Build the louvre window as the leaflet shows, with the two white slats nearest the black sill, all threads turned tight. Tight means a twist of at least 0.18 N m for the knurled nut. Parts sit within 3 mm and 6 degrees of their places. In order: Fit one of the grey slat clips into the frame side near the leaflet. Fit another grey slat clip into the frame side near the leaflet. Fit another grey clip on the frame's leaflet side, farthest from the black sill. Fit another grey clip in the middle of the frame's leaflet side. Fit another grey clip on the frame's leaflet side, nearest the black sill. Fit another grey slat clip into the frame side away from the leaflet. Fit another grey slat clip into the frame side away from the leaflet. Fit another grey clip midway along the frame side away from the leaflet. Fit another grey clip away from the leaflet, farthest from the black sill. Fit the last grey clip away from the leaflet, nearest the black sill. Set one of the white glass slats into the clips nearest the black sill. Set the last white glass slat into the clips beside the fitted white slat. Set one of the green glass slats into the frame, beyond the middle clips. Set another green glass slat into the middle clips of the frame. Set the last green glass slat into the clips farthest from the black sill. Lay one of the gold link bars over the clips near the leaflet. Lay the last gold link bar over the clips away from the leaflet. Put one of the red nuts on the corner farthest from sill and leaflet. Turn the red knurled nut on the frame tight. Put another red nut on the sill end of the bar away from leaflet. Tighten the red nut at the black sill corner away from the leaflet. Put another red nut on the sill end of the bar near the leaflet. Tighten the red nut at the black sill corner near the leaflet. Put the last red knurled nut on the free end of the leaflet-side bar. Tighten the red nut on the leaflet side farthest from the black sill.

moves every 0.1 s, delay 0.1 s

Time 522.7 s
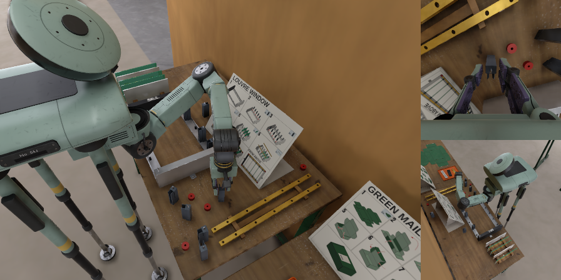C547 R514700373500600500401500489033e500642462

R500504500
hold
hold
hold
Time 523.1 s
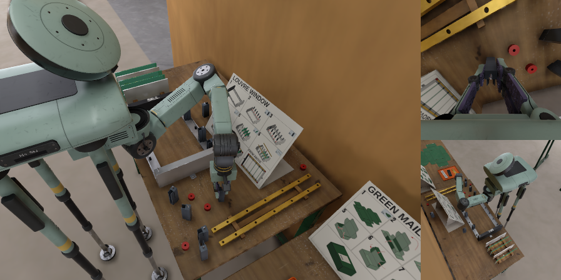C547 R514704373500600500401500489021e501644463

R500498501
R500487502500499500500
R498475507500496500500
R494467522500487500500
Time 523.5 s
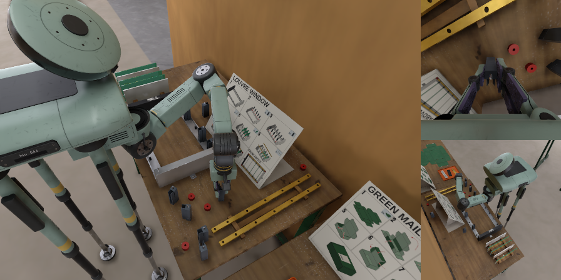C547 R514702374500600500401500489021e500643463

R489466538500478500500
R486465548500473500500
R485467550501472501500
R484469553501469501500
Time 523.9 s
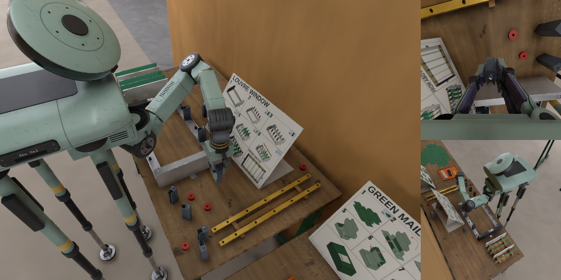C547 R510688387501600499407501463021e486637474

R484474554501469501500
R483480557500467501500
R483487558500466501500
R482492561501465501500
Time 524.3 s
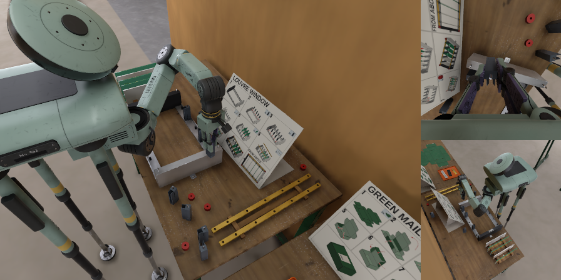C547 R503677410501600499433500426021e460635487

R482495561501465501500
R482496561501465501500
R482497562501465501500
R482502560501466500500
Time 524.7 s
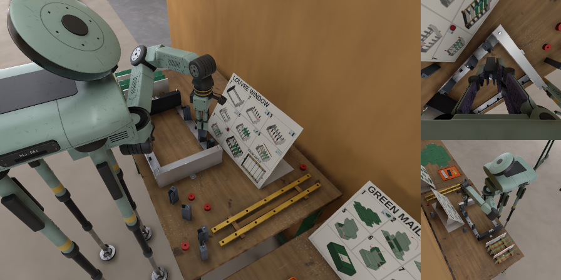C547 R496674435500600499478499403021e431639493

R483510557501467500500e445505490
R485525552501470500500e449502486
R487537543501475501500e460507489
R490542535501480500500
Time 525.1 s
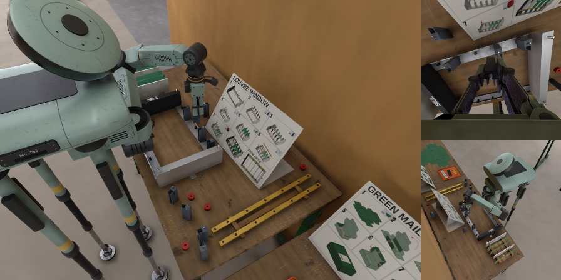C547 R489678459500600500524499403021e408642490

R493538526500485500500
R495530515500491500500
R498523507501496500500
R500512502
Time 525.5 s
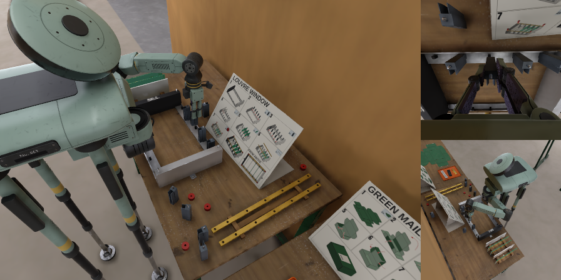C547 R486694470500600499545499411021e399649488

hold
hold
hold
R500502500
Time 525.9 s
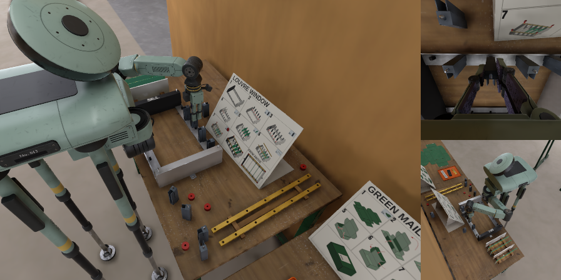C547 R486697471500600500546500411021e399650488

R500504500499500500500
R500505500
R500504500
R500504500
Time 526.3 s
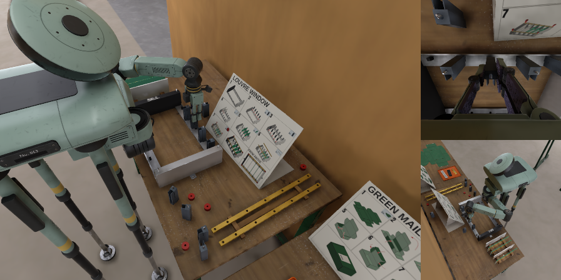C547 R486698471500600499546500411021e399651489

R500504500
R500505500
R500505500
R500504500
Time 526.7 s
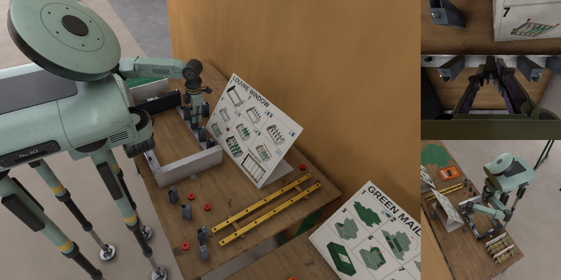C547 R486700471500600500546500411021e398651489

R500504500
R500504500
R500504500
R500503500
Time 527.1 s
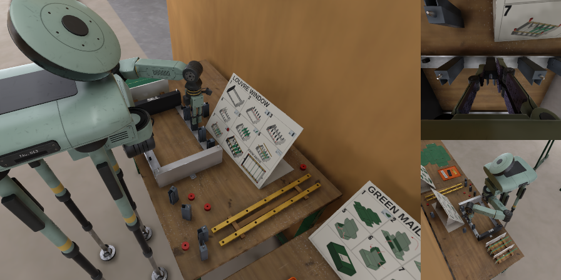C547 R486702471500600499546500411021e398652489

hold
hold
R500500500
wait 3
R500501500500500500515
hold
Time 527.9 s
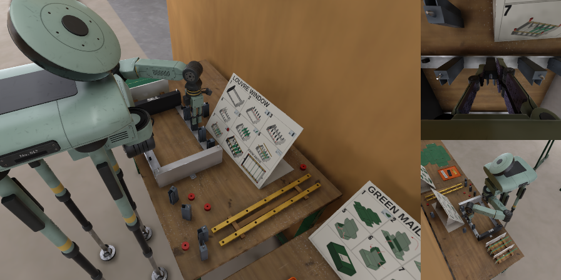C547 R486702471500600500546500411021e398652489

R500501500
R500501500
hold
hold
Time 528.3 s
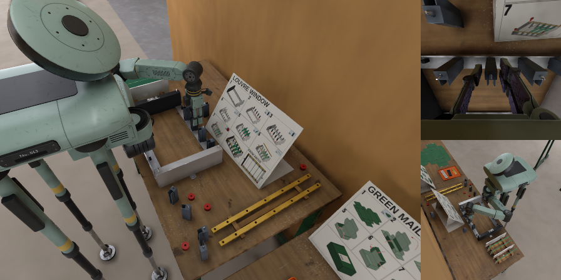C547 R486702471500600500546500411036e398652489

hold
hold
R500494500
R500482500
R501470503500502500516
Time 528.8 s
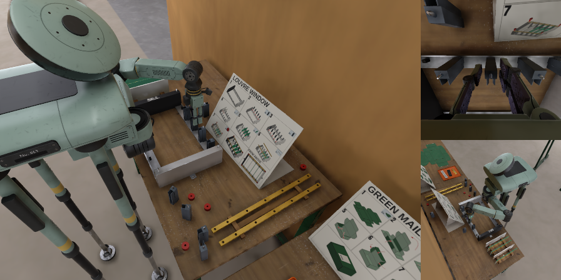C547 R486701471500600499546500411036e398652489

R503462511500506500500
R508465523500512500500
R515479540500522500500e514491503
R522494553500528500500e519497507
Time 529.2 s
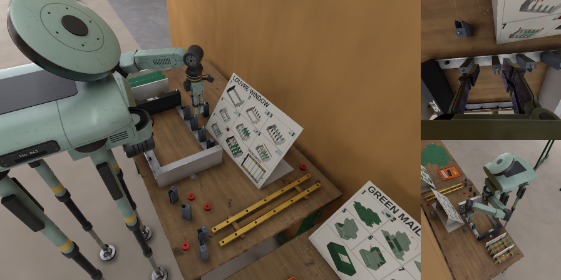C547 R489686477500600500534499406051e401648489

R527501557500529500500e526503511
R531502554501528500500e532498510
R537501551501527500500e539497510
R544501543501525499500e547501511
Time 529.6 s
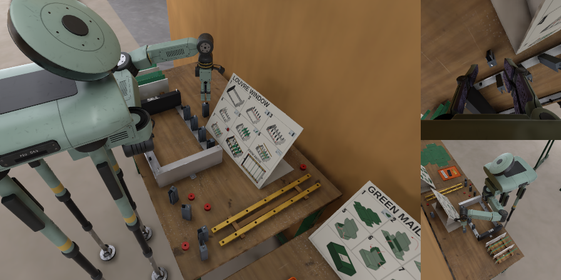C547 R500686500500600499494499400052e411647492

R553502532501524499500
R558502516502522499500
R561501500502521499500
R560501485502520499500
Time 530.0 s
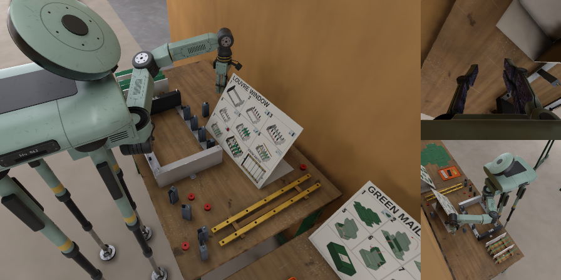C547 R522686511500600498461498408052e434648496

R558501473502518499500
R553501466502516499500
R549501461501514499500
R547501457500513500500
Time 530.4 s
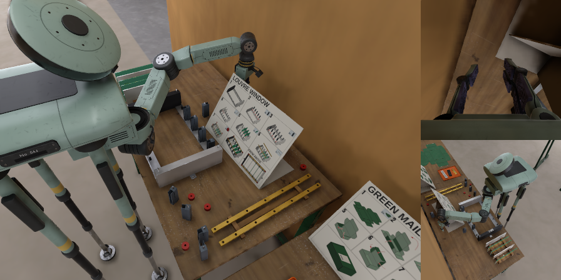C547 R546686499500600500439500421052e456647493

R544501455500511500500
R542500452501510499500
R539500452501508499500
R538500450500507499500
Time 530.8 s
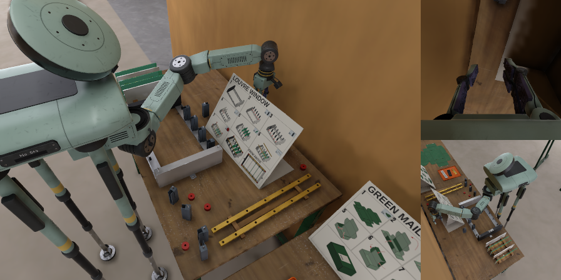C547 R564686479500600500427500432052e474647486

R535500450500505499500
R533501450500504499500
R528503456
R522508467500501500500
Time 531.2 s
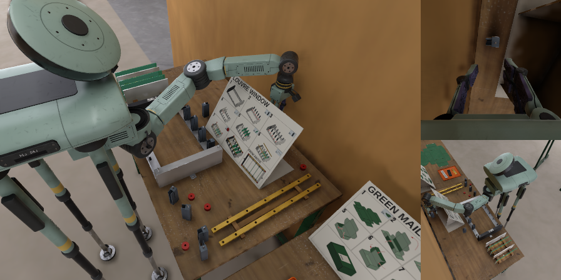C547 R578687458500600500422500437052e490647475

R513513482
R506514494
R502508499
hold
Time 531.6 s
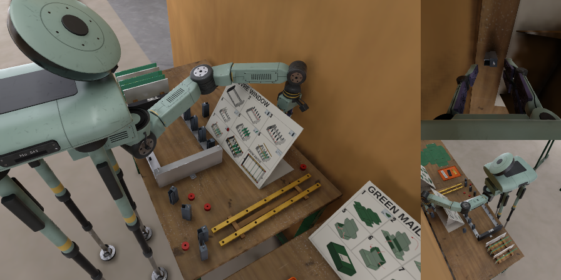C547 R583691451500600500422500437052e497649470

R500500500
hold
hold
hold
Re498492498
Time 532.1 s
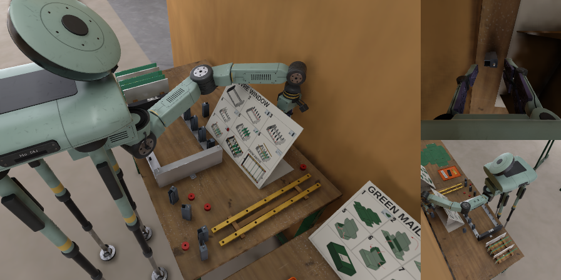C547 R583692451500600500422500437052e497649470

Re495480495
Re494472492
R500499500e494471490
Re495472488
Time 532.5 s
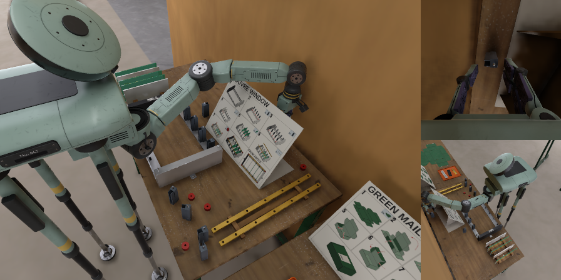C547 R583692451500600500422500437052e495642468

Re496473486
Re497474484
R500499500e497479485
Re498488491
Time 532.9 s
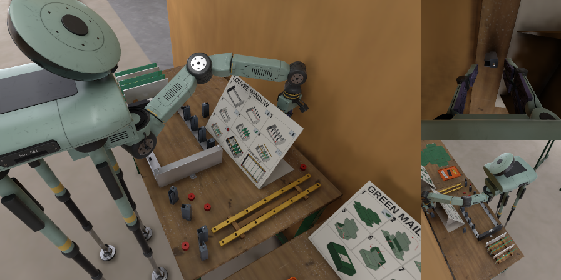C547 R583692451500600500422500437052e494631462

hold
hold
hold
R500514500500501500491e501511508
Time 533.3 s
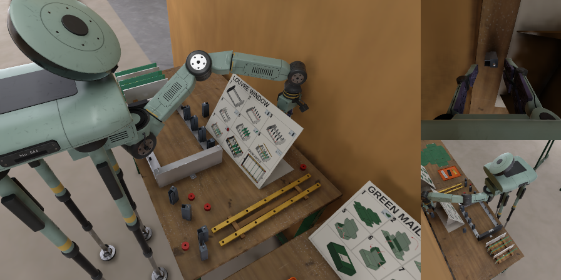C547 R583691451500600500422500437052e493628460

R500528499e502522515
R500532500500501500500e502525517
R500525500500501500460e502522514
R500514500500500500460
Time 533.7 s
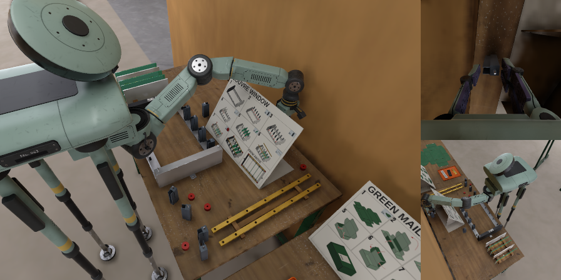C547 R583702451500600500421500438042e494635465

R500506499500500500460
hold
hold
hold
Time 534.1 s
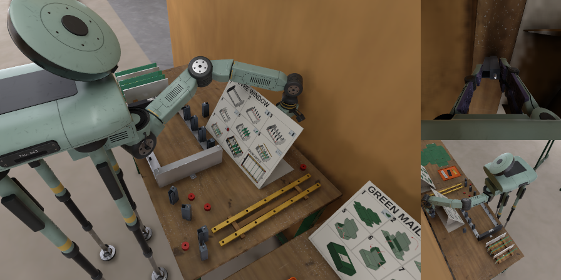C547 R583704451500600500421500438031e494638467

R500498500
R498487500e497501503
R494474502e494503508
R485465514500499500500e487505516
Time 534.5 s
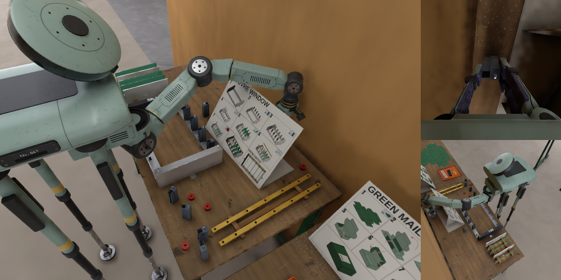C547 R583701451500600500421500439031e494638467

R477463528500498500500e478502520
R471468541499496500500
R469474547499494501500
R466478548500491501500e468493518
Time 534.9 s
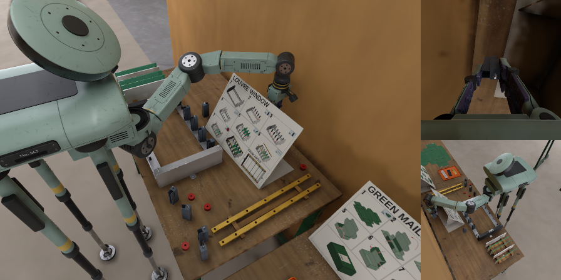C547 R573686464501600500424500435031e485638475

R463479547500489501500e466499520
R461479545500486500500e465497518
R460479545500483501500
R460481543500480501500
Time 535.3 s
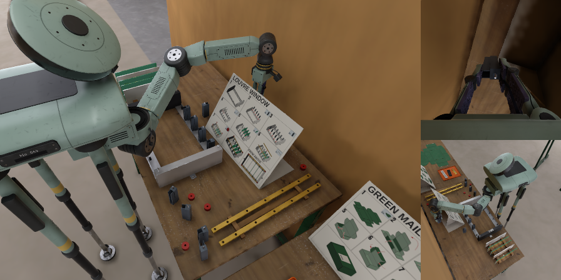C547 R557677484501600500437500423031e471636483

R458484543500478501500
R455489543500474500500
R453495543500471500500
R452499540500468501500e461505509
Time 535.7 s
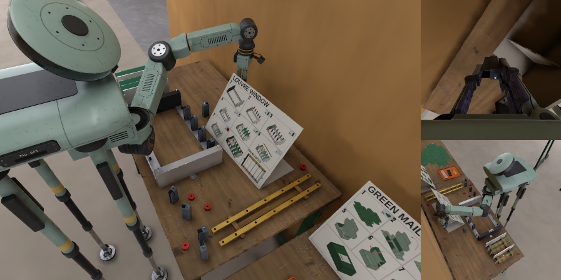C547 R539671502501600500467500406031e455632487

R450502538500465501500e460506508
R447504535500461501500e457501503
R444503531500459501500
R442503525500455501500e453503499
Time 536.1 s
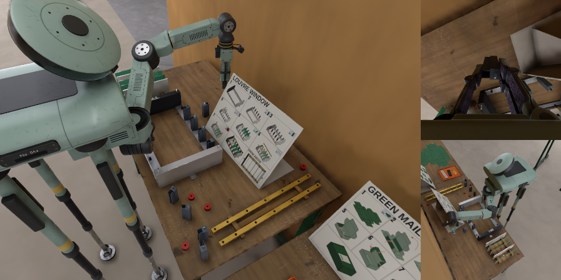C547 R518672518500600500520500402031e437633490

R442504518500454500500e453516503
R442504509500453500500e451518500
R444503500499452501500e452513494
R447502490499451501500e452504486
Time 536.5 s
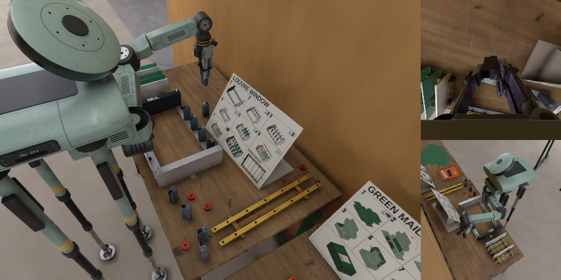C547 R493674524501600501577500436031e416637490

R452503482499452501500e454502482
R457503475499452501500e457502480
R463505471499452501500e460499478
R470516471499456501500e464499477
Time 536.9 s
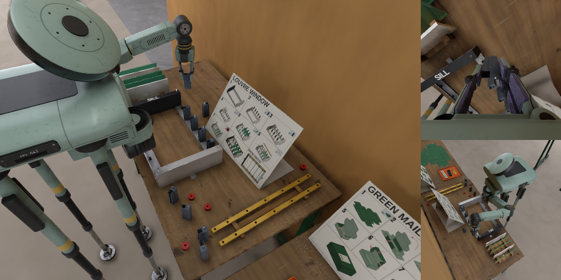C547 R473675516501600501600499502031e396639483

R477529473499462500500e469508482
R487540483499477500500e478517492
R495542494
R500534499499499500500
